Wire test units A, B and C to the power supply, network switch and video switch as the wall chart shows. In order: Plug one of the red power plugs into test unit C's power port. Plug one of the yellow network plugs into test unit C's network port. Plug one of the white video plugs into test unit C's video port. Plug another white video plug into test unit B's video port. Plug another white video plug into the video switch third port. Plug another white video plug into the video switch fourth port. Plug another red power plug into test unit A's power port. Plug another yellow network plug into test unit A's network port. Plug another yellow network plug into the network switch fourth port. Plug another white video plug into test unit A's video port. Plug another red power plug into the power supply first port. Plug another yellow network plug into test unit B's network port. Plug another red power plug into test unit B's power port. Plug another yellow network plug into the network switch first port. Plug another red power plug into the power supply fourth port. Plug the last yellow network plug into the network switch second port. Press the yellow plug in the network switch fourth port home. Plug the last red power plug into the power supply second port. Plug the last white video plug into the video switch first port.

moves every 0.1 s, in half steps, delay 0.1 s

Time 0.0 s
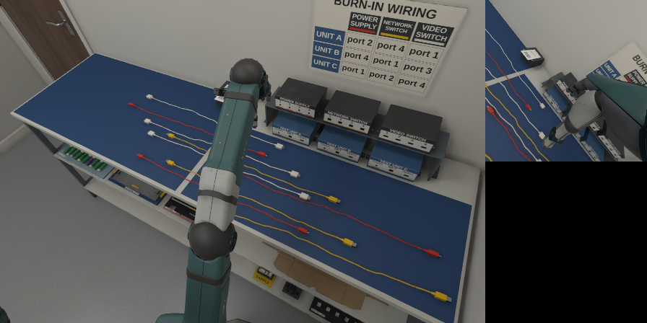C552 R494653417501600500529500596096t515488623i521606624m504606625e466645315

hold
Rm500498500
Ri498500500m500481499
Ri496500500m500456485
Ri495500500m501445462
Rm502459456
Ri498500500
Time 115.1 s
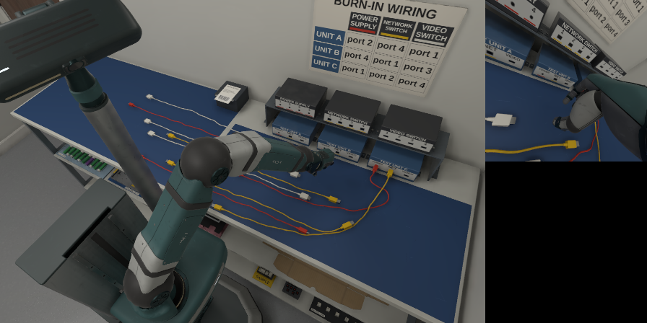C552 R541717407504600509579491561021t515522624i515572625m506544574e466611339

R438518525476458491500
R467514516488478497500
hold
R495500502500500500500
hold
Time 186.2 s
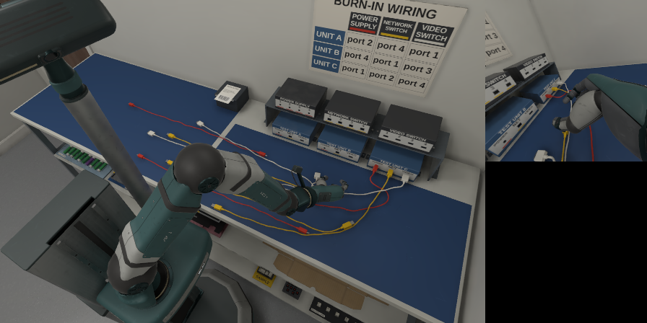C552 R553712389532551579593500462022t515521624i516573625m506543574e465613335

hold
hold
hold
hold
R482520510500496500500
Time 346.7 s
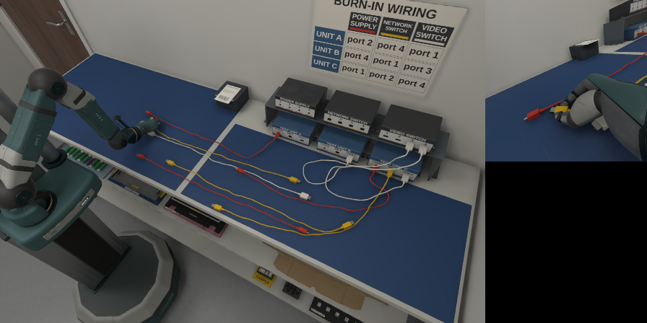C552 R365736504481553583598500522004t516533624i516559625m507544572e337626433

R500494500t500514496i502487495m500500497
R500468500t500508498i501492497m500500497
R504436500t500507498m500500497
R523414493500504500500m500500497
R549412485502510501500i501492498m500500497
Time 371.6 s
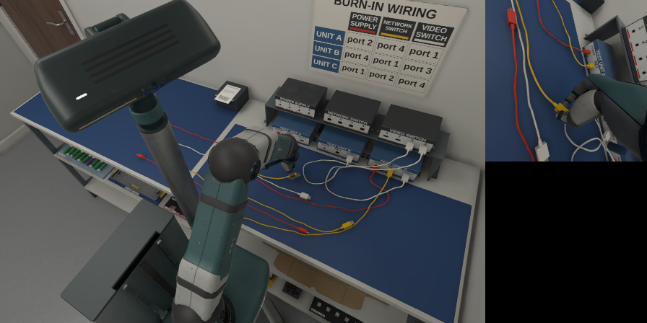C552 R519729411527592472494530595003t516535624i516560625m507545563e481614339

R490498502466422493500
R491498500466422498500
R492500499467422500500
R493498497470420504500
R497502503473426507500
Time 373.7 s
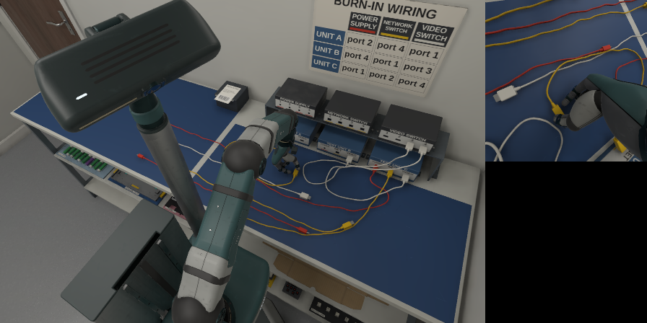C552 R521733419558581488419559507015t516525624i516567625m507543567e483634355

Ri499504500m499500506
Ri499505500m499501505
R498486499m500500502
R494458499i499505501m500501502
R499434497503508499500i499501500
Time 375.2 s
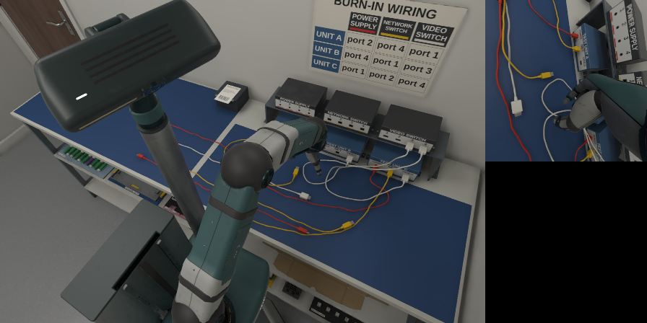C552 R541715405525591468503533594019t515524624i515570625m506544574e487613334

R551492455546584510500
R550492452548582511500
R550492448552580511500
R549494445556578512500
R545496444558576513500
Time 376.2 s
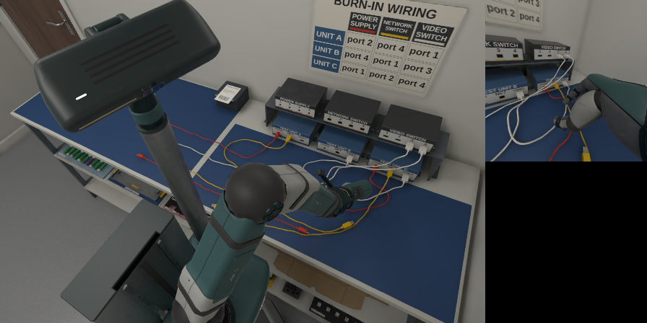C552 R565711381508579560599488503019t515524624i515570625m506544574e491604315

R532504453559542509500
R523504469543528506500
R511502485521512503500
hold
R501502498500500500500
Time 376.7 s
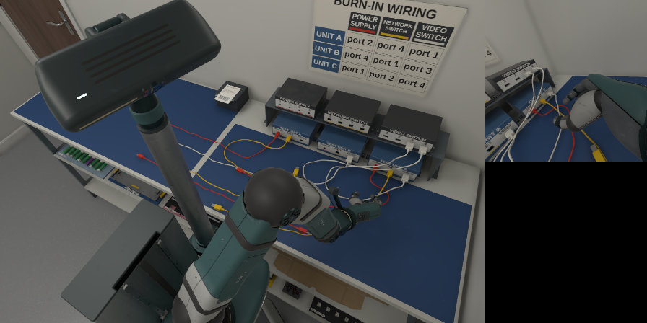C552 R572711373523551583596500473019t515524624i515570625m506544574e498608315

R501502498
B500500502
B500500507
B500500510
B500500507
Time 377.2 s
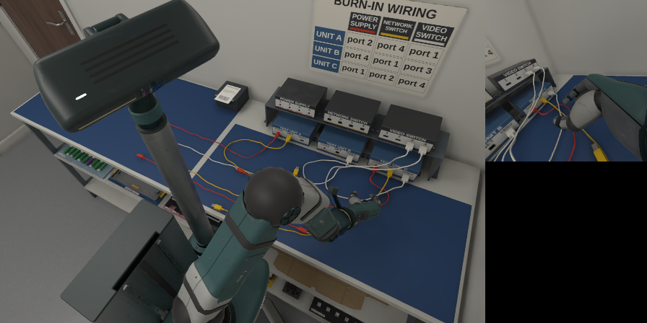C552 R571711375522551583597500474019t515524624i515570625m506544574e498608315

B495500502
B486500500
R497498501500500500500 B475500499
B464500498
B455500497
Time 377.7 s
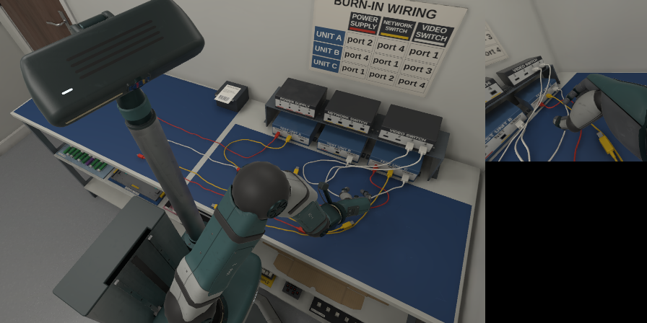C552 R564711379522551583597500475019t515524624i515570625m506544574e493608319

B447500497
B441500497
B437500497
B435500497
B435500497
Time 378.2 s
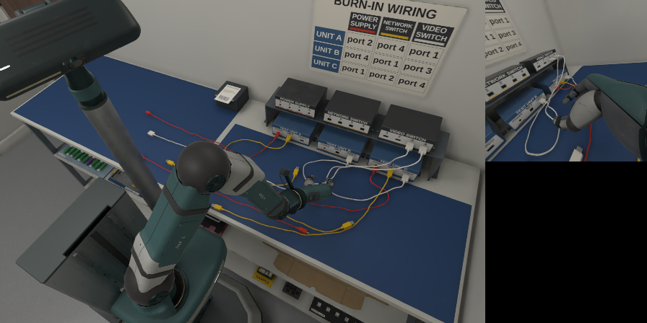C552 R537711393523551583596500474019t515524624i515570625m506544574e467608333

B436500496
B439500496
B445500497
B452500498
B461500498
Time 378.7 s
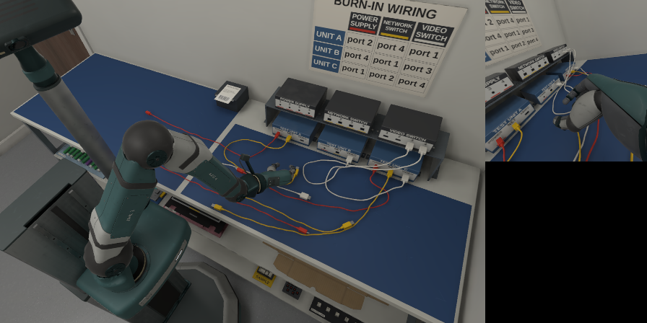C552 R509711408524551582596500473019t515524624i515570625m506544574e438608349

B471500499
B481500500
B491500500
hold
hold
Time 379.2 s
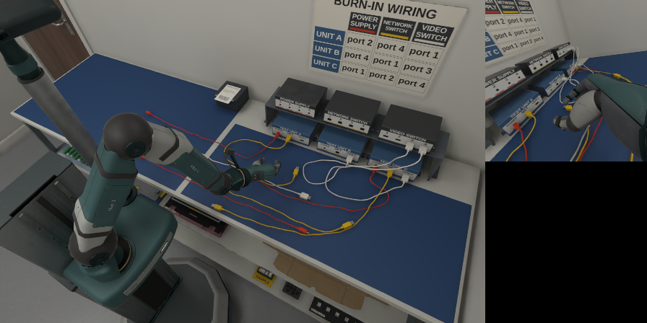C552 R500711414524551582596500472019t515524624i515570625m506544574e426608356

hold
hold
R518520489500504500500
R538544475500508500500
R554562468500510500500
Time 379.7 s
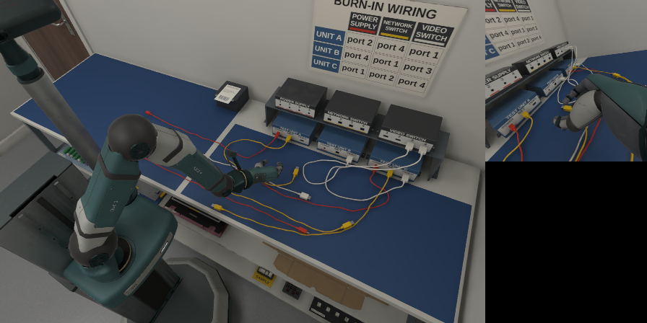C552 R502714412525552582595500470019t515524624i515570625m506544574e427609356

R560568464500512500500
R553560465500510500500
R540546470500508500500
R522524481
R509506491500502500500
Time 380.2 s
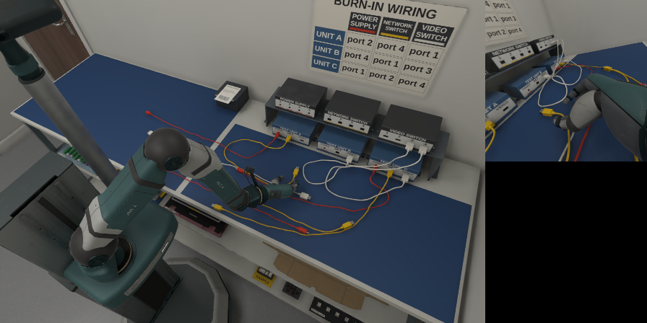C552 R515730404532552579593500462019t515524624i515570625m506544574e441623357

R502500495
hold
R504500502
R513504524500498500500
R525510547500494500500
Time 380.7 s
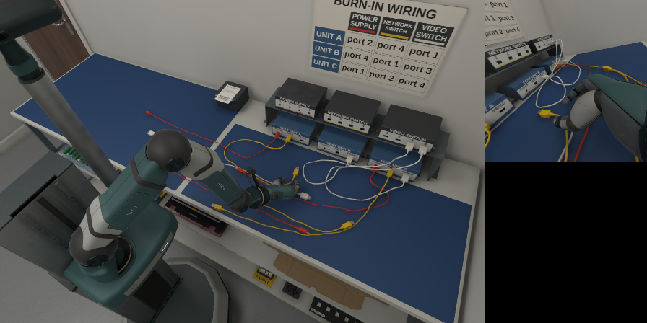C552 R517730406532552579593500463019t515524624i515570625m506544574e443624358

R531516553500494500500
R529522548500494500500
R518524532
R508522517
R502512505
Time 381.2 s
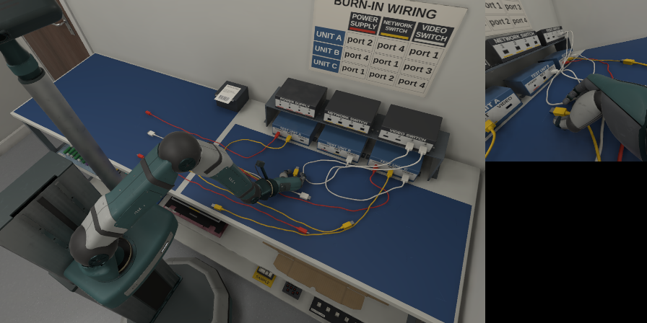C552 R523735417529552581594500466019t515524624i515570625m506544574e446631363

hold
R500502500
Rt500504499i500495499m500500499
Rt500509498i501491498m500500497
R500502500500500500500t501514497i502486497
Rt501514497i502486497m500500497
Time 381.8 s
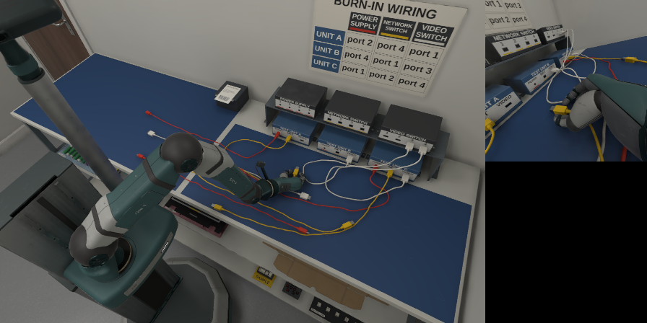C552 R523736417529552581594500466010t516529623i516565624m506544572e446633363

Rt500511497i501490497m500500497
R500496500t500505499i500495499m500500497
R500480500t499501500i499499500m500500497
R500462500i500499500m500500497
R498458499t500503500i500497500m500500497
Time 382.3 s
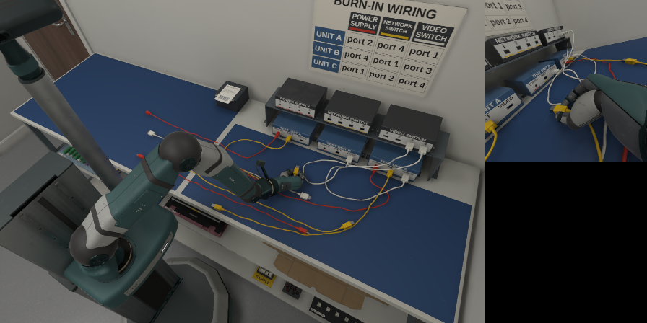C552 R523734417529551581594500466005t516533623i516561624m506544568e446632363

R498462499m500500497
R500476500i500496499m500500497
Rt501505499i501495499m500501498
hold
hold
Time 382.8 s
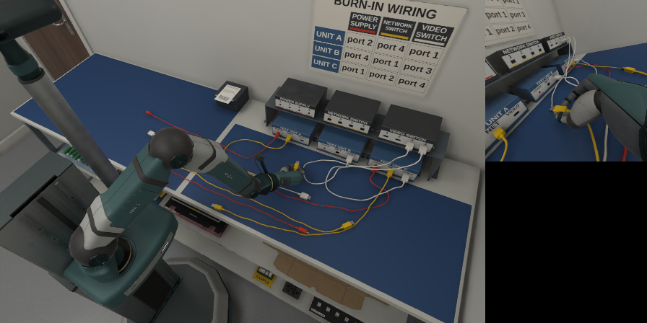C552 R523727417529551581594500466005t516533623i516561625m506545563e442626361

Rt500505499i500495499
Ri500494498
hold
hold
R504468502
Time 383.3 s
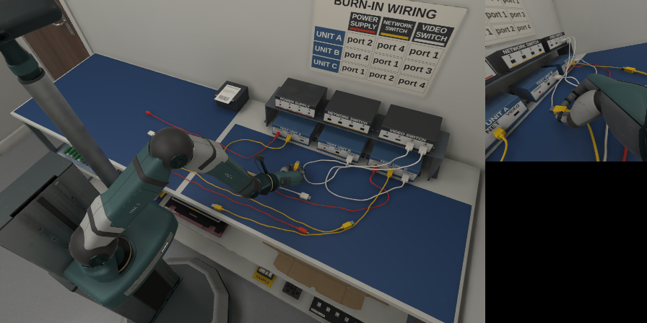C552 R523727417529551581594500466005t516533624i516560625m506545563e442626361

R517436501
R556428503501504503500
R596436506502508505500
R618446507502510505500t501507498i501494498
R623450505504510506500t501509498i501492498
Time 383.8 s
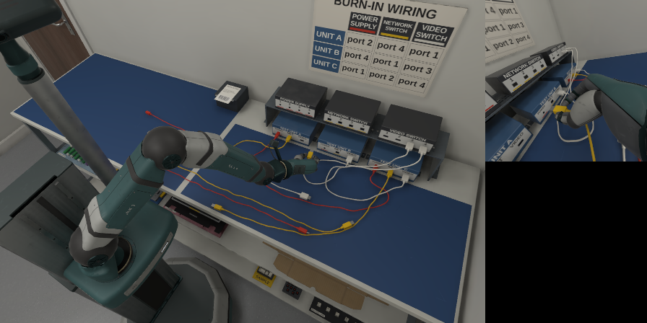C552 R542711419531551580592503462005t516533624i516560624m506545563e442623358

R623448505504510506500t501511497i502491497
R621450504502510505500t501512496i502489496
R613458507503508503500t501513496i502487496
R598470512503506503500t501515495i502485495
R568488520
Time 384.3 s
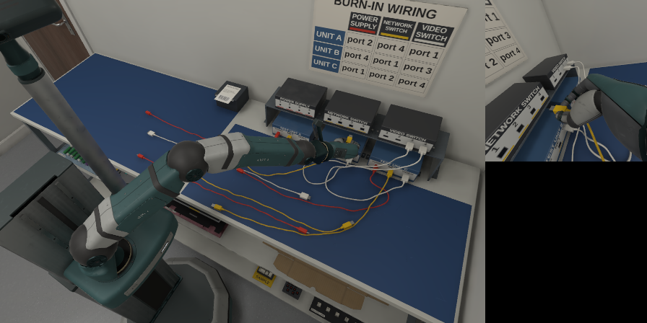C552 R570699422534551579589509456003t516534624i516560625m506545563e450635358

R539504526501500498500
R517508516501498498500
hold
R501500498t501512496i502487496m500500499
Rt501507498i501492498
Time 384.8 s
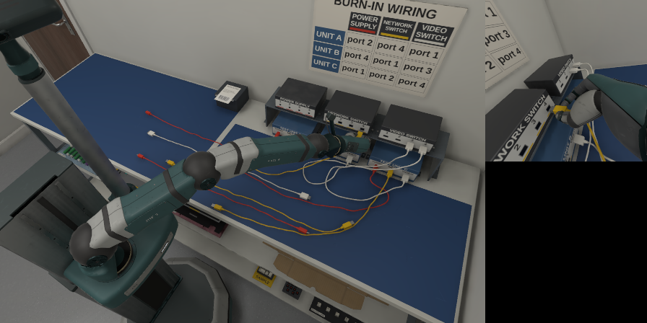C552 R577699426534551579589510456003t515534624i516560625m506545563e455649361

Rt501505499i501494498
R502498501499500502500
R504496502498500504500
R505496502498500504500t501507498
R503498503
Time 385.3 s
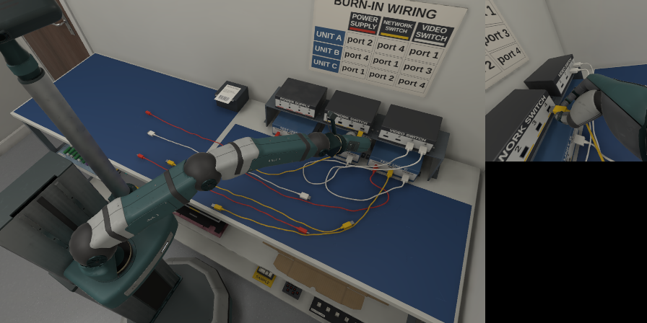C552 R578699427533552579589511456005t516533624i516560625m506545562e456651361

R503500503
R503498503
R502500505
R502500505
R501500503500500500500
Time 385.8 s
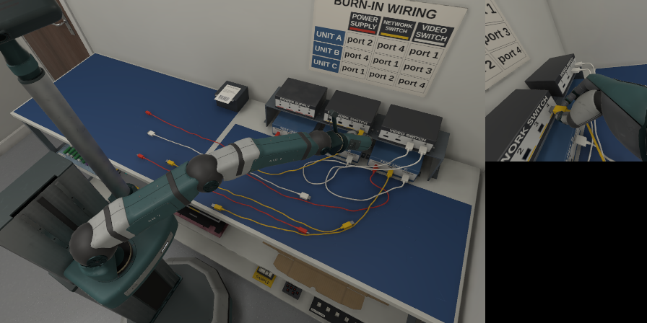C552 R579699428532552579589511456004t516533624i516560625m506545562e456653362

hold
hold
hold
R501500503t501508498i501493498m500500501
R501500507t502511497i502490497
R500500509500498500500t502513496i502488496
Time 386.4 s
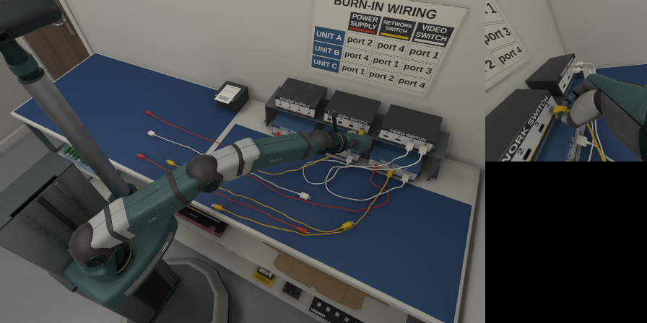C552 R579699428532552579589511456004t515533624i516560625m506545562e457653362

R500500515t502516495i502485495
R499502517t503518493i503482493
R500504515500498500500t504521492i504479492
Rt504523491i504477490
Rt505525490i504474488
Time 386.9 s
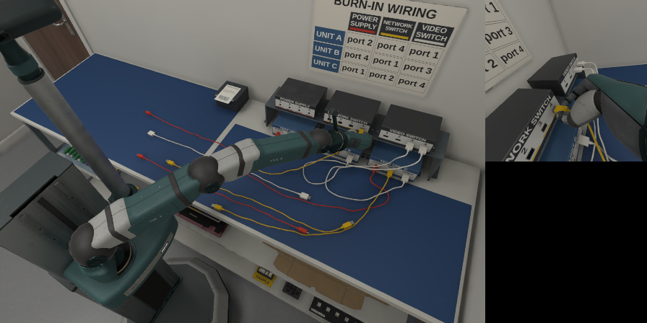C552 R579699430532553579589511457002t515535623i517560625m506545563e457656363

Rt504524490
hold
Rt503519493i501480492
R498502505t502506498i502493498
R497502503500500500500t501499500i502501500
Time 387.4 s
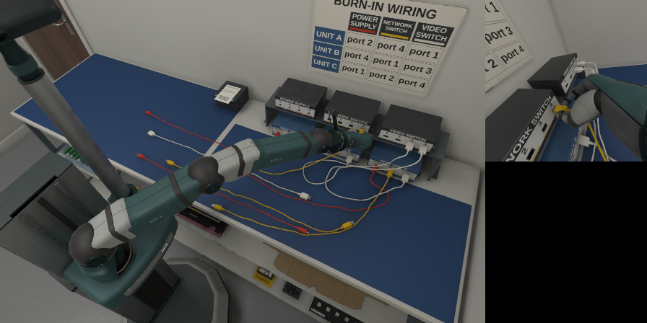C552 R579699430532552579590511457002t514535624i516560625m506545563e457656363

Rt501497500i502503500
R499500502i501502500
R499502497501502503500
R499502493505504504500i501500500
R497500488506506505500
